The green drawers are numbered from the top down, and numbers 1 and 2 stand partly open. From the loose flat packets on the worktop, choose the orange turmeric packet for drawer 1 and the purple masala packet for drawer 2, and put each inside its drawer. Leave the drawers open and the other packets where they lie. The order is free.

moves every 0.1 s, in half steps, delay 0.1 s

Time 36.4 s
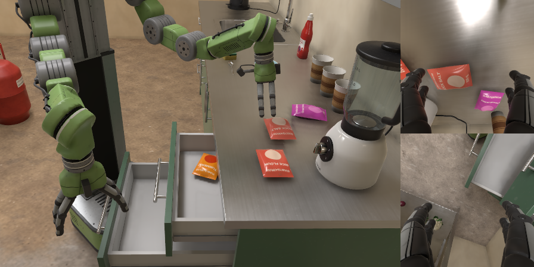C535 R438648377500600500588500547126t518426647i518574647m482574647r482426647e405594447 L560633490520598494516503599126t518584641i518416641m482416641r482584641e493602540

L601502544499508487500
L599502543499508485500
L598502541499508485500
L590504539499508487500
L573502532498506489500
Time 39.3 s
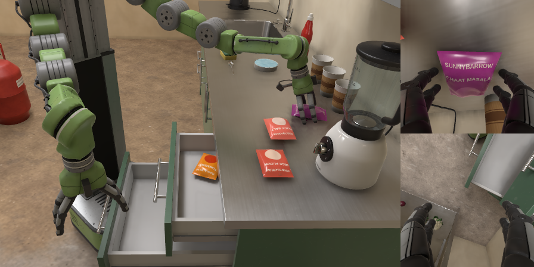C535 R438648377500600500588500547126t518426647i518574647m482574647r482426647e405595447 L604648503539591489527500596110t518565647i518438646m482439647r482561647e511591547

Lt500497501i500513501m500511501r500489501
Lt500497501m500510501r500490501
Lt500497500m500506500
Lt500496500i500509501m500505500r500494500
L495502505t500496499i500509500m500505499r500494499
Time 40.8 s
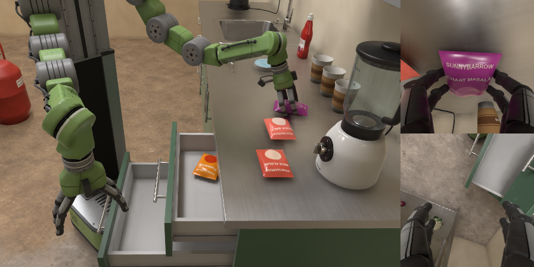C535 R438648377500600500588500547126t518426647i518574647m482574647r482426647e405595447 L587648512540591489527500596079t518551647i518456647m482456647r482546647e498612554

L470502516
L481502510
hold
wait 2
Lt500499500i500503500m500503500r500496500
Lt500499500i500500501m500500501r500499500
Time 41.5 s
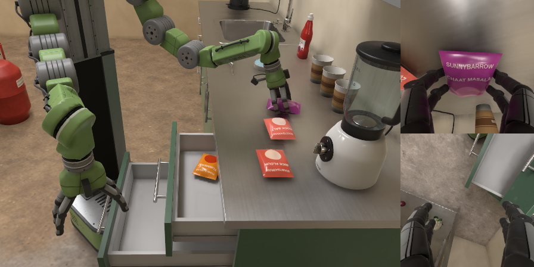C535 R438648377500600500588500547126t518426647i518574647m482574647r482426647e405595447 L582648514540591489527500596080t518551647i518455647m482455647r482546647e494617556

L498500502t500501500i500499500m500499500r500501500
Lt500502500i500498500m500498500r500502500
L498498502t500503500i500497500m500498500r500502500
Lt500503500i500496500m500497500r500503500
L500498502503500507500t500507500i500487500m500489500r500509500
L502498500503500515500i500484499m500488500r500510500
L502500500507500526500t500503499m500491499
L504502501509500533500i500496499
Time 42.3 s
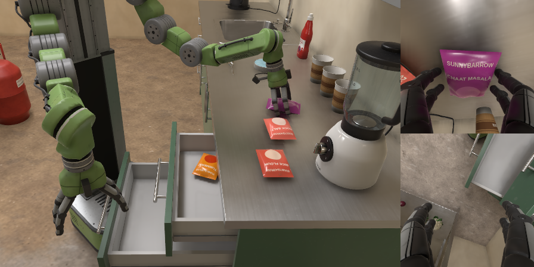C535 R438648377500600500588500547126t518426647i518574647m482574647r482426647e405595447 L582648514533594491527500596102t518559647i518441647m482444647r482556647e496614555

L504500501509500535500i500501500
L502500502509500535500
L499498504508500530500i500502500
L499496504506500522500
L498498502503500513500
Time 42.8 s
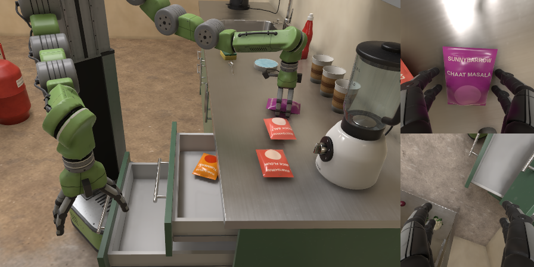C535 R439648377500600500588500547126t518426647i518574647m482574647r482426647e405595447 L583649514504600499527500596102t518559646i518441646m482442647r482558647e510594550

L495498503501500506500
hold
hold
hold
Lt500495500i500506500m500505500r500496499
hold
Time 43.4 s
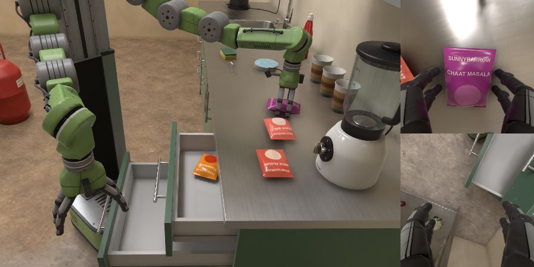C535 R438648377500600500588500547126t518426647i518574647m482574647r482426647e405595447 L583649514500600500527500596101t518559646i518441646m482442647r482558647e513587549

Li500506500m500505500r500496500
Lt500498500i500506500m500505500r500494500
Lt500498500i500506500m500505500r500494500
Lt500497500i500506500m500505500r500495500
Lt500497500i500506500m500505500r500495500
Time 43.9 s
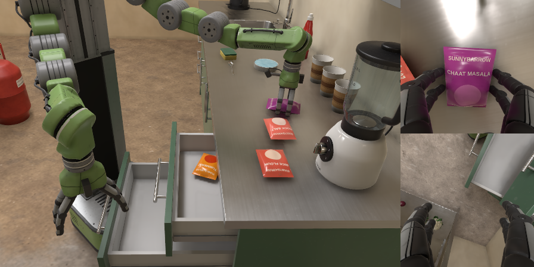C535 R438648377500600500588500547126t518426647i518574647m482574647r482426647e405595447 L583649514500600500527500596087t518553646i518450646m482449646r482550646e513587549

Lt500496500i500506500m500505500r500494500
Lt500496500i500501500m500501500r500499500
Lt500498500i500504500m500504500r500496500
Lt500495501i500510500m500510500r500490500
Li500511500
L496490501r500490500
L498476502t500495500
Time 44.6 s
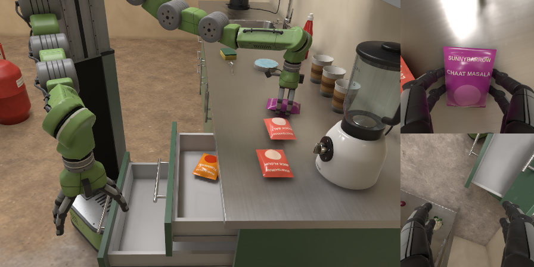C535 R439648377500600500588500547126t518426647i518574647m482574647r482426647e405595447 L583649514500600500527500596079t518550647i518454646m482453646r482548646e513587549

L494454501500500500500i500509500
L487434501
L466432495
L440442485500498500500
L413464476500494500500
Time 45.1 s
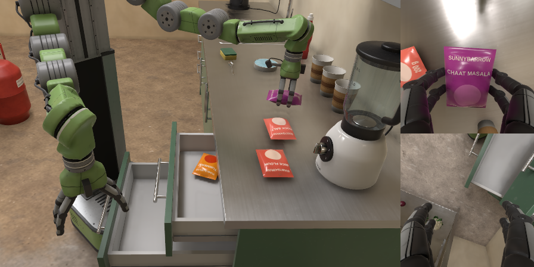C535 R439648377500600500588500547126t518426647i518574647m482574647r482426647e405595447 L581638513500600500527500596079t518550647i518454647m482453646r482548646e512584549

L397482472502492502500
L388496468502494502500
L389498466500494502500
L389502466500492502500
L388502468502492502500
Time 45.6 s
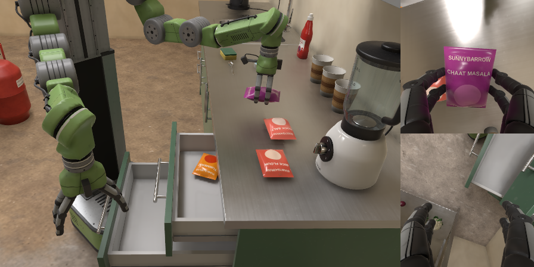C535 R438648377500600500588500547126t518426647i518574647m482574647r482426647e405595447 L556634506501600500522500598079t518550647i518455647m482453646r482548646e494592549

L386504468502494502500
L386504468499494504500
L388506468499492504500
L390508469502492502500
L390510467502494502500
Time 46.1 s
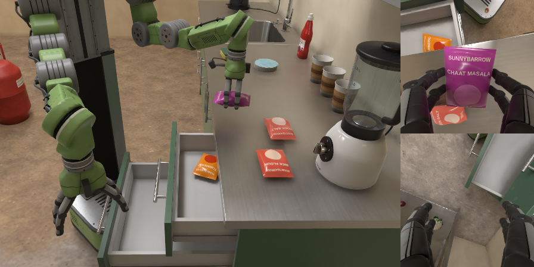C535 R438648377500600500588500547126t518426647i518574647m482574647r482426647e405595447 L528635497501600500516500599079t518550647i518455647m482453646r482548646e476595550

L390510467500494502500e449512501
L388512468500492502500e453518502
Re502500498 L388514468500492502500e455524499
L390516469500494502500e458518497
L390518469500494502500
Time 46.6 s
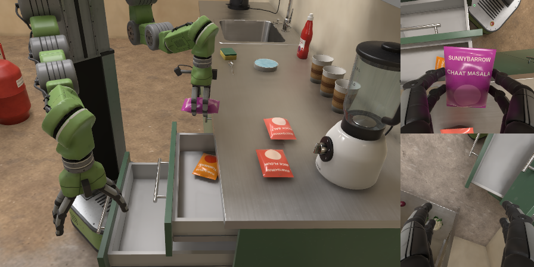C535 R438648377500600500588500547126t518426647i518574647m482574647r482426647e405595447 L500638488501600500509500600079t518550647i518455647m482453646r482548646e462599552

L392518469500492502500
L392520469500492502500
L392520469500494502500
L394520470500494502500
L396526468500494502500
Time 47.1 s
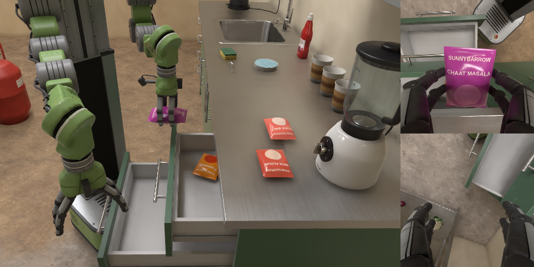C535 R438648377500600500588500547126t518426647i518574647m482574647r482426647e405595447 L472643480500600500503500600079t518550647i518455647m482453646r482548646e451601551

L401534467500494502500
L416548464500494502500
L439566461
L463572464
L484566470
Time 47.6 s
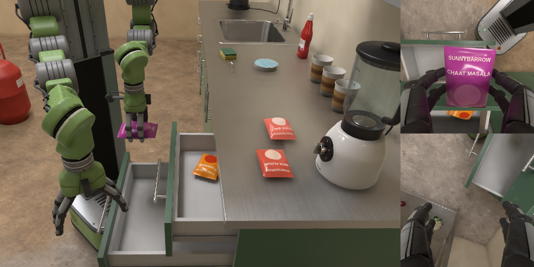C535 R438648377500600500588500547126t518426647i518574647m482574647r482426647e405595447 L449654470500600501498499600079t518550647i518455647m482453646r482548646e444604546

L496546481
L500526492498500500500
L500508498
hold
hold
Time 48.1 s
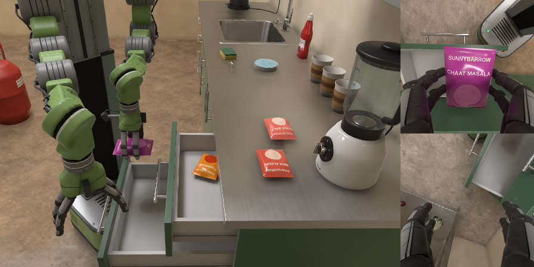C535 R438648377500600500588500547126t518426647i518574647m482574647r482426647e405595447 L447665465500600501498499600079t518550647i518455647m482453646r482548646e443608542

hold
hold
hold
L501498504
L503498505
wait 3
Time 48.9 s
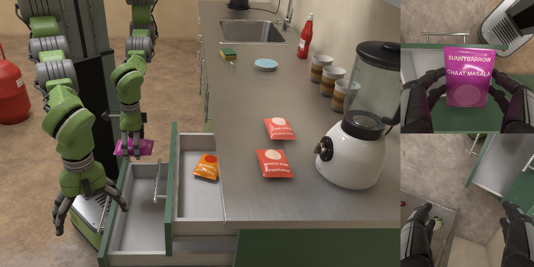C535 R438648377500600500588500547126t518426647i518574647m482574647r482426647e405595447 L447666465500600500498500600079t518550647i518455647m482453646r482548646e444609542

L500508502
L500522502
L500540502
L502550502498498500500
L501556504
L504556503
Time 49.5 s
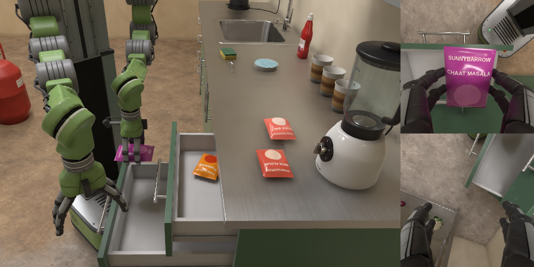C535 R438648377500600500588500547126t518426647i518574647m482574647r482426647e405595447 L447672465500600501498499600079t518550647i518455647m482453646r482548646e444612542

L509556504
L516554503
L522550503
L524548503
L526550503
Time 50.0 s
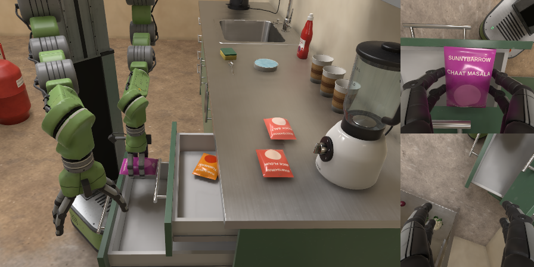C535 R438648377500600500588500547126t518426647i518574647m482574647r482426647e405595447 L450687465500600500497500600079t518550647i518455647m482453646r482548646e445617542

L524550503
L518552504
L512552502
L507556504
L504554503
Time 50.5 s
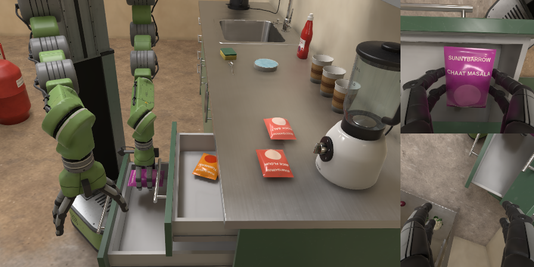C535 R438648377500600500588500547126t518426647i518574647m482574647r482426647e405595447 L456702465500600500497500600079t518550647i518455647m482453646r482548646e447621540

L501556504
L500552502
L502550502
L500542502
L499530504
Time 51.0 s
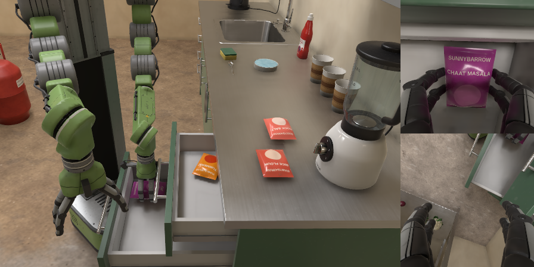C535 R438648377500600500588500547126t518426647i518574647m482574647r482426647e405595447 L456717465500600500497500600079t518550647i518455647m482453646r482548646e448624536

L499514504
L500502502
hold
hold
hold
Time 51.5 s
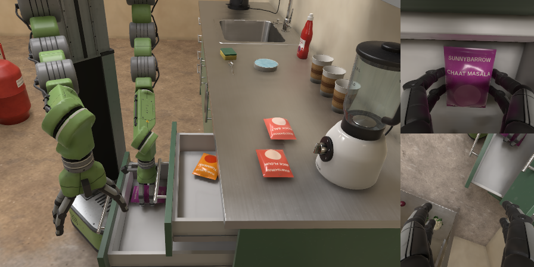C535 R438648377500600500588500547126t518426647i518574647m482574647r482426647e405595447 L456721465500600500497500600079t518550647i518455647m482453646r482548646e448624534

Lt500497500i500505500m500504500r500495500
Lt500500501i500500501m500500501r500500501
Lt500501500i500499500m500499500r500501500
L499496504t500502500i500498500m500499500r500501500
L499496504t500502500i500498500m500498500r500502500
L500490502t500503500i500497500m500497500r500503500
L502472502t500507500i500490500m500491500r500509500
L502448502t500510500i500487500m500487500r500512500
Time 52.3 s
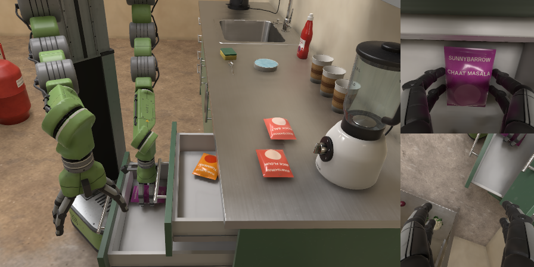C535 R438648377500600500588500547126t518426647i518574647m482574647r482426647e405595447 L456721465500600500497500600086t518553647i518451647m482450647r482551647e448624535

L499416504t500507500m500490500r500509500
L495392505
L485382511
L476384517
L466392524
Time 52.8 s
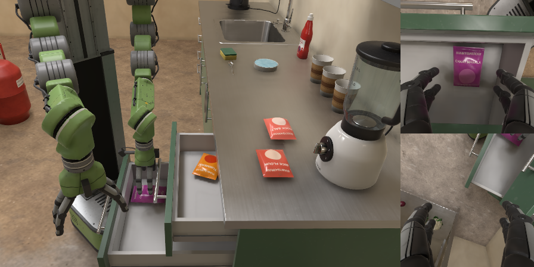C535 R438648377500600500588500547126t518426647i518574647m482574647r482426647e405595447 L455699466500600499497501600107t518562647i518439647m482438647r482562647e446621542

L461398529
L464414527
L471432522
L481458514
L490478508
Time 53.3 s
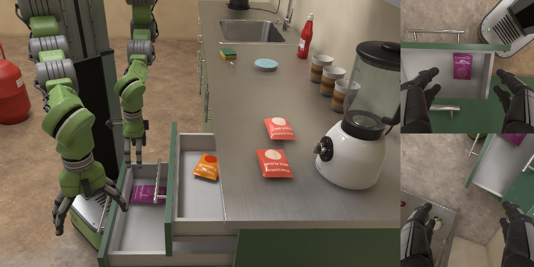C535 R438648377500600500588500547126t518426647i518574647m482574647r482426647e405595447 L447675471500600499497501600107t518562647i518439647m482438647r482562647e443614549

hold
hold
hold
hold
hold
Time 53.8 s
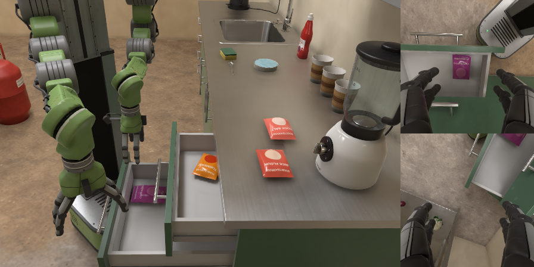C535 R438648377500600500588500547126t518426647i518574647m482574647r482426647e405595447 L446673472500600500497500600107t518562647i518439647m482438647r482562647e443612550

hold
hold
hold
hold
hold
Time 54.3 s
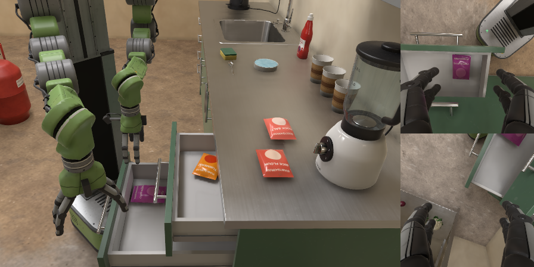C535 R438648377500600500588500547126t518426647i518574647m482574647r482426647e405595447 L446673472500600500497500600107t518562647i518439647m482438647r482562647e443612550

hold
hold
hold
hold
hold
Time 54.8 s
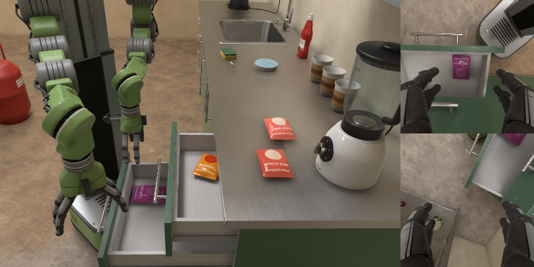C535 R438648377500600500588500547126t518426647i518574647m482574647r482426647e405595447 L446673472500600500497500600107t518562647i518439647m482438647r482562647e443612550

done
